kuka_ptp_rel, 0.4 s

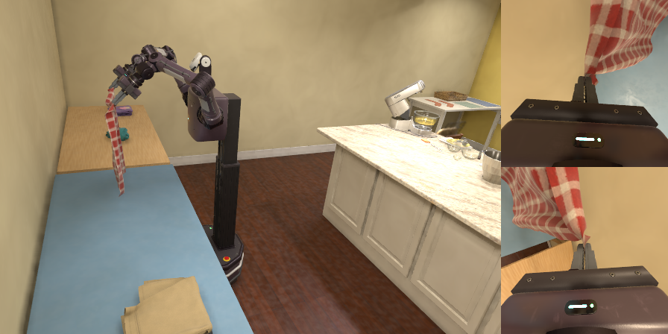R joints 151 27 -109 100 -76 12 72, 552 -97 1369, 71 0 -71, 71 0 71, 2. L joints 156 39 -116 105 -74 13 -116, 550 179 1367, 71 0 -71, -71 0 -71, 2. Torso joints 778. Base. Camera 615 1943 1846, -38 -82 -42, -92 38 8

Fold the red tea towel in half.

R: GRIP(0.0)
L: GRIP(1.4)
